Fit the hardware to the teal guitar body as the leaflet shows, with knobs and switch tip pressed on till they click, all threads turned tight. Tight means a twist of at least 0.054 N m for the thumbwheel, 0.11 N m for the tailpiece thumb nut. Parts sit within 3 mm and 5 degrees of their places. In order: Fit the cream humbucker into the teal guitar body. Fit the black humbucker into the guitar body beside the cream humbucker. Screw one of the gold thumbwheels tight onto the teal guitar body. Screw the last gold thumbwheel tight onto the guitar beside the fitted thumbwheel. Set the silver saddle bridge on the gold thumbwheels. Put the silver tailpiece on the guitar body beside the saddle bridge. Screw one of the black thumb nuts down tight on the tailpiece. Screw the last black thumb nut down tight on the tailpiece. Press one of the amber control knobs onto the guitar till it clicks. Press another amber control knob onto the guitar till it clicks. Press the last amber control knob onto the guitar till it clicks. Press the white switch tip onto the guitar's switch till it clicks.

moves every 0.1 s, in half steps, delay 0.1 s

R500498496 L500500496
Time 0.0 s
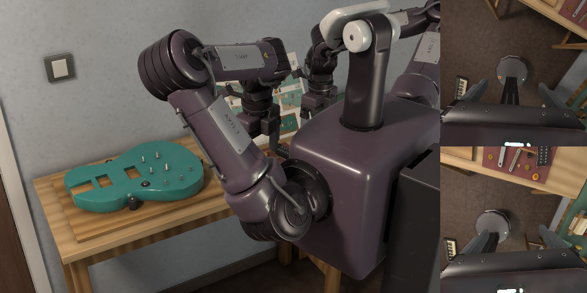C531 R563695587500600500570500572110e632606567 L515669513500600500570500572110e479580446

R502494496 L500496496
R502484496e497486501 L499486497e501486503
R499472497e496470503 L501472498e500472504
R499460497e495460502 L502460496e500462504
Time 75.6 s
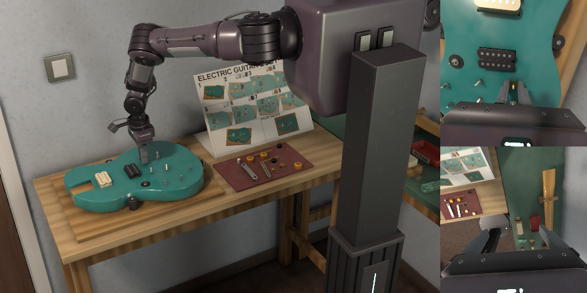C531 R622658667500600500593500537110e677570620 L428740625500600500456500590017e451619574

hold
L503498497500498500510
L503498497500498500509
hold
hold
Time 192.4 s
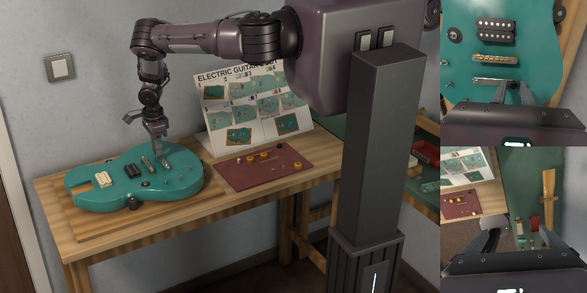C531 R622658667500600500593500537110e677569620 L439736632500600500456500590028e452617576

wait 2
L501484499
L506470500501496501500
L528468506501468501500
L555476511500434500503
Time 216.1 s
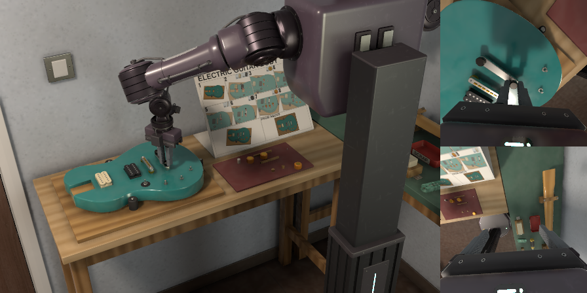C531 R622658667500600500593500537110e677569620 L448736614500600500574500432017e447632548

L504498499500610500500
L504498499500608500500
L504498499500608500500
L504498499501610499500
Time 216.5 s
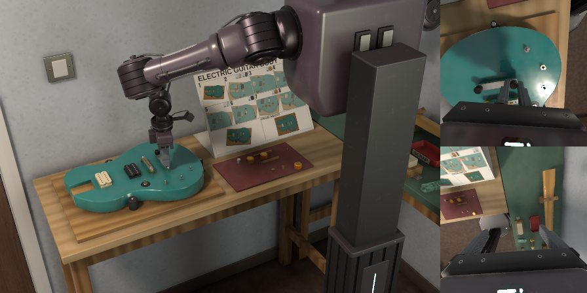C531 R622658667500600500593500537110e677569620 L448736614500600500500500400017e447630549

L503498497501610499500
L503498497500608500500
L503498497500608500500e497488511
L503498497500610500500
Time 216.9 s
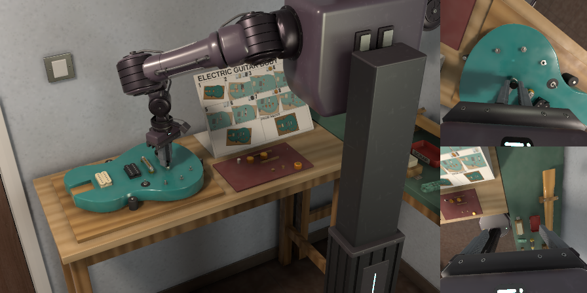C531 R622658667500600500593500537110e677569620 L448736614500600500433500426017e446629549

L503498497500610500500
L503498497500608500500
L503498497500610500500
L503498497500610500500e498486513
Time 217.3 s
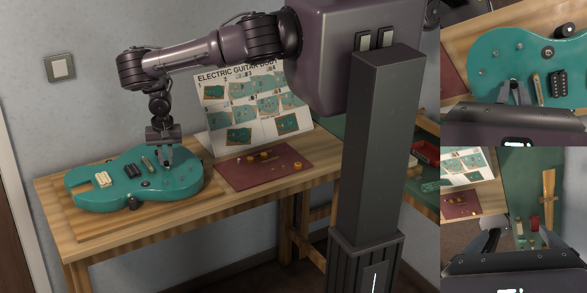C531 R622658667500600500593500537110e677569620 L448736614500600500401500511017e446626551

L503498497500608500500
L503498497500608500500
L503498497500610500500
L503498497500584500500
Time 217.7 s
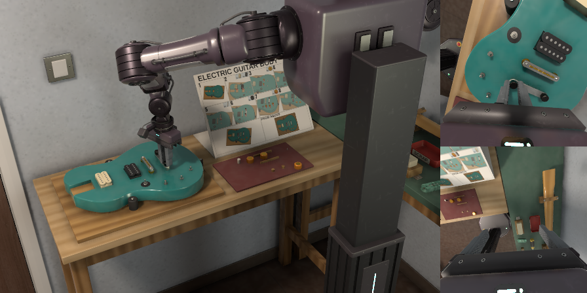C531 R622658667500600500593500537110e677569620 L448736614500600500441499581017e445623553

L503498497500540500500
hold
hold
L503498497500500500510
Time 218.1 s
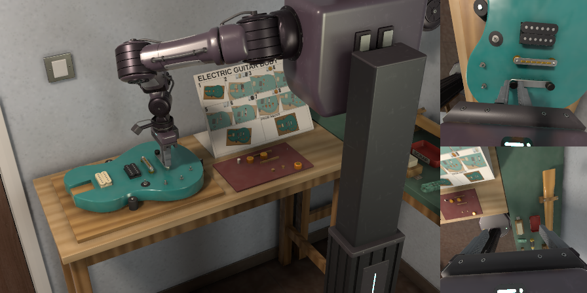C531 R622658667500600500593500537110e677569620 L448736614500600500456499590017e445622553

L503498497500500500508
hold
hold
hold
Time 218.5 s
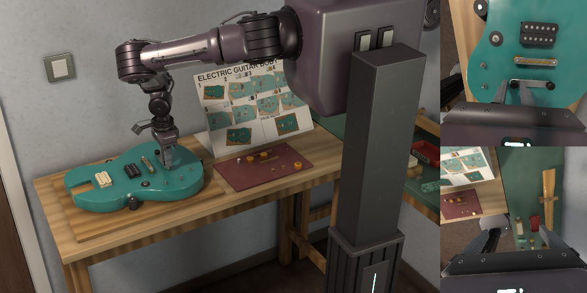C531 R622658667500600500593500537110e677569620 L449736614500600500457500590025e445622553

L499498499
L499498499500492500500
L500498500500454500500
L501498499500412500500
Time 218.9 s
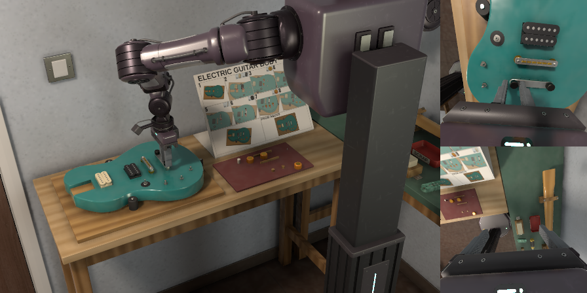C531 R622658667500600500593500537110e677569620 L448736614500600500450500587025e445622553

L501500499500394500500
L500500497500392500500
L500498497500392500500e501506499
L500498497500390500500
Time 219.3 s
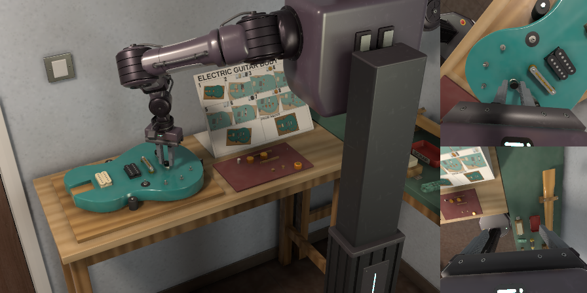C531 R622658667500600500593500537110e677569620 L448736614500600500401500515025e446625551

L500498500500390500500
L501498499500390500500
L501498499500392500500
L501500499500392500500
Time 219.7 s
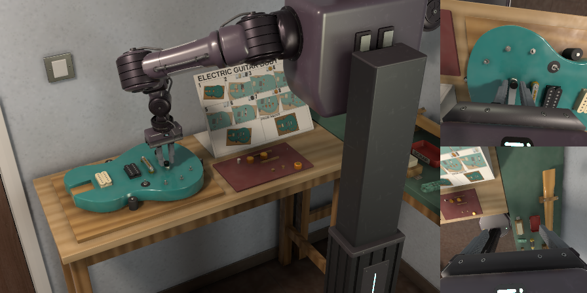C531 R622658667500600500593500537110e677569620 L448735614500600500423500437025e446628550

L501500499501390501500
L503498497501392501500
L501498499500392500500
L500498497500390500500e503508503
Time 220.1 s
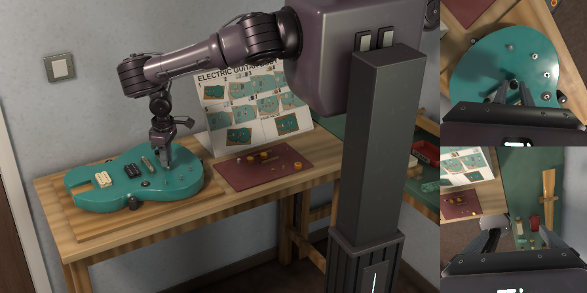C531 R622658667500600500593500537110e677569620 L448736614500600500485500401025e447630549

L501498499500392500500
L501498499501392499500
L501500499501390499500
L500498497500390500500
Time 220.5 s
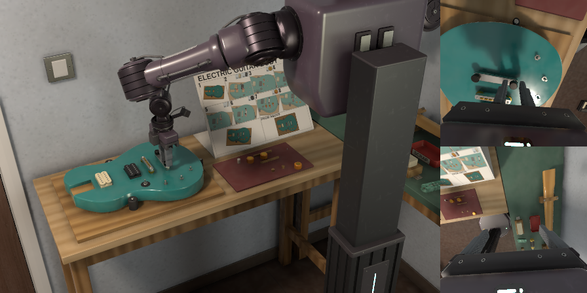C531 R622658667500600500593500537110e677569620 L448736614500600501571500429025e447632547

L501498499500392500500
L501500499500392500500
L501500499500392500500e504510504
L500498497500398500475
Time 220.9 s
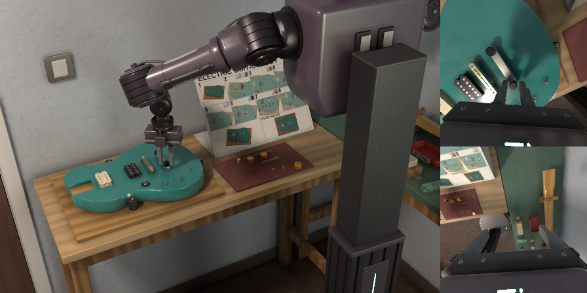C531 R622658667500600500593500537110e677569620 L448736614500600500600500504025e448635546

L500498497500436500500
hold
hold
L501498499501508499500
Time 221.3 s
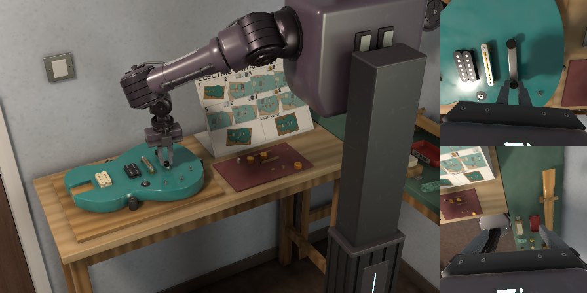C531 R622658667500600500593500537110e677569620 L448736614500600500595500532017e449636546

L501498499500546500500
L501498499500588500500
L501498499500606500500
L501498499500608500500
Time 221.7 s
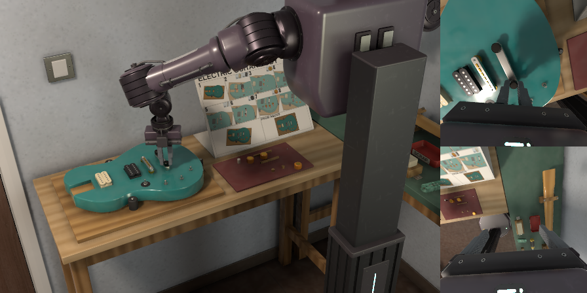C531 R622658667500600500593500537110e677569620 L448736614500600500597500478017e448634546

L503498500500610500500
L503498500500610500500
L504498499500608500500e496486513
L504498499500608500500
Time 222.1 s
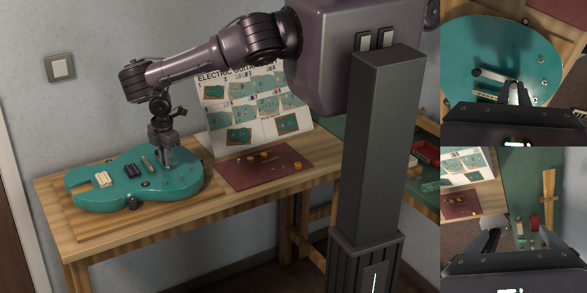C531 R622658667500600500593500537110e677569620 L448736614500600500558500418017e448633547

L504498499500610500500
L504498499500610500500
L503498497500610500500
L503498497500608500500
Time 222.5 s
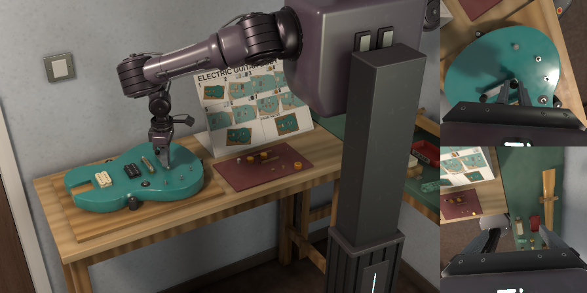C531 R622658667500600500593500537110e677570620 L448736614500600500468500405017e446629549

L503498497500608500500
L503498497500610500500
L503498497500610500500e498488513
L503498497500608500500
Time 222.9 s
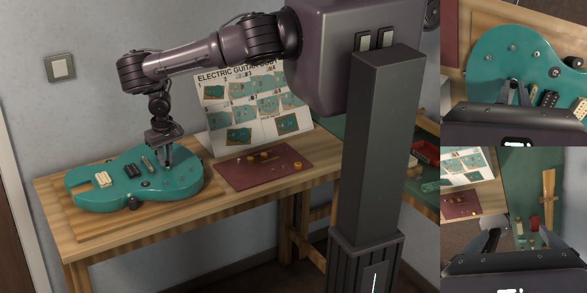C531 R622658667500600500593500537110e677569620 L448736614500600500408500460017e446627550

L503498497501608501500
L503498497501610501500
L503498497499610501500
L503498497499608501500
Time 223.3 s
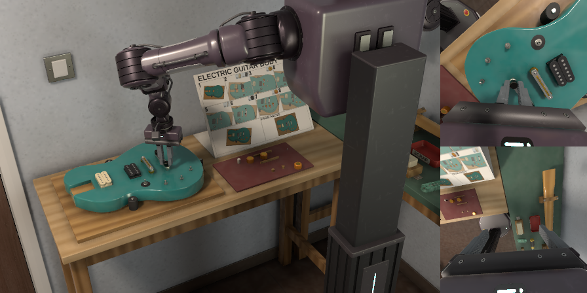C531 R622658667500600500593500537110e677569620 L448736614500600500409500541017e446625552

L503498497500608500500e498484516
L503498497500602500500
L503498497500564500500
L503498497500522500500
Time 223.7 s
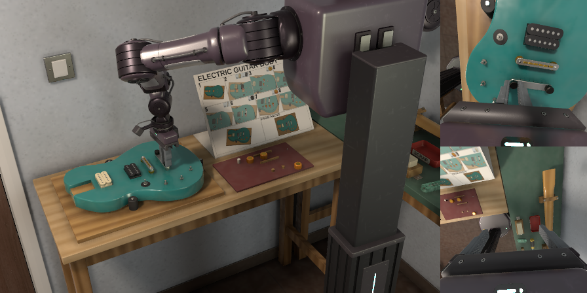C531 R622658667500600500593500537110e677570620 L448736614500600500455500589017e445622554

hold
hold
L501498499500500500510
L501498499500500500508
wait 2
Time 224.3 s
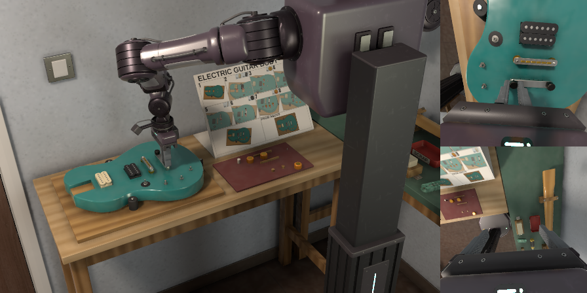C531 R622658667500600500593500537110e677570620 L448736614500600500457500590017e445622554

hold
hold
L500498497500474500500
L500498497500430500500
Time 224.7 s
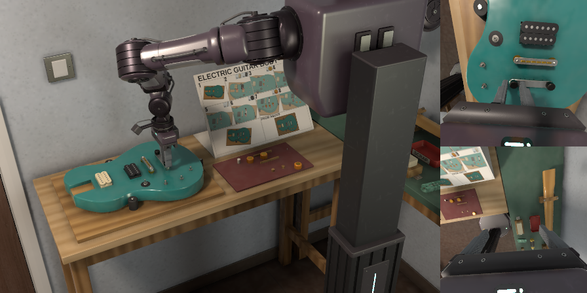C531 R622658667500600500593500537110e677570620 L448736614500600500450500586025e445622553

L500500497500400500500
L501498499500392500500
L500498497500392500500
L500498497500392500500
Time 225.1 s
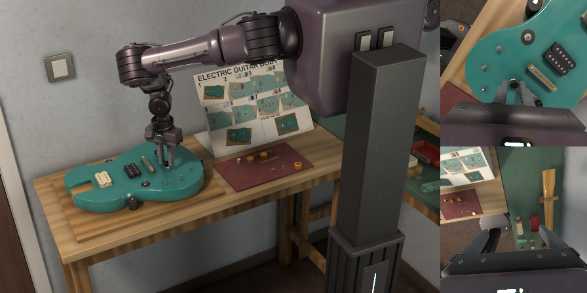C531 R622658667500600500593500537110e677570620 L448736614500600500406500535025e445624552

L501500499501390501500
L501500499501392501500
L501498499500392500500
L500498497500390500500e503506503
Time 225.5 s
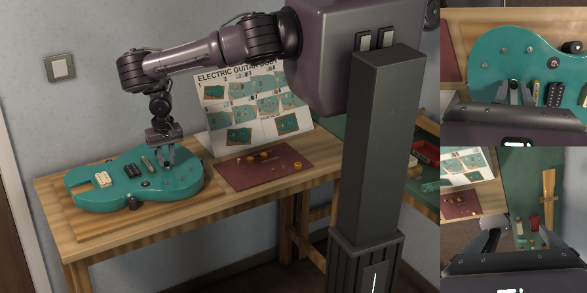C531 R622658667500600500593500537110e677570620 L448736614500600500411500454025e446627550

L501498499500390500500
L501498499501392499500
L503500497500392500500
L501498499500392500500
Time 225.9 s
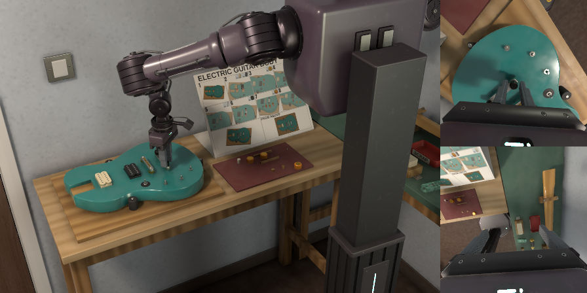C531 R622658667500600500593500537110e677569620 L448736614500600500485500401025e447630549

L501498499500392500500
L500500497500390500500
L501500499500390500500
L501498499500392500500
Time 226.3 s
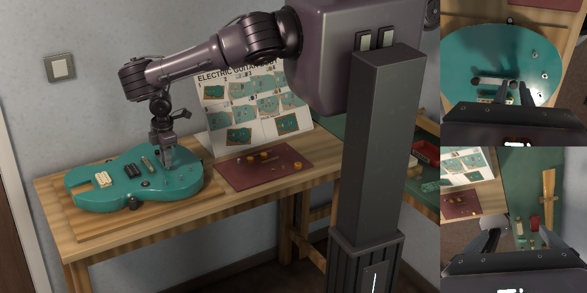C531 R622658667500600500593500537110e677569620 L448736614500600500555500416025e447632548

L501498499500392500500e503508500
L500498497500392500500
L500498500500390500500
L501500499500390500500
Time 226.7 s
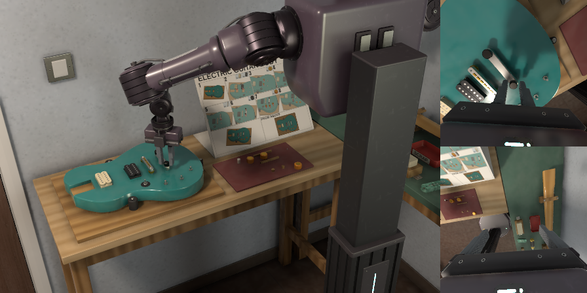C531 R622658667500600500593500537110e677569620 L448736614500600500600500495025e448635547

L501498499500416500475
L500498497500460500500
hold
hold
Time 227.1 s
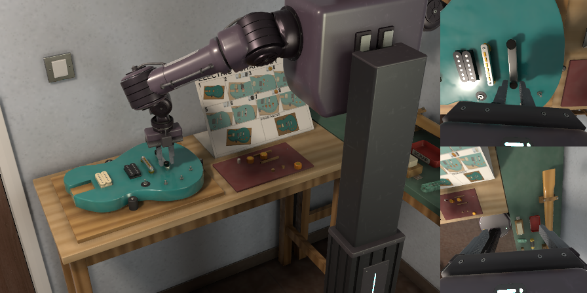C531 R622658667500600500593500537110e677569620 L448736614500600500594500533023e449636546

L501498499
hold
L501498499500526500500
L501498499500570500500
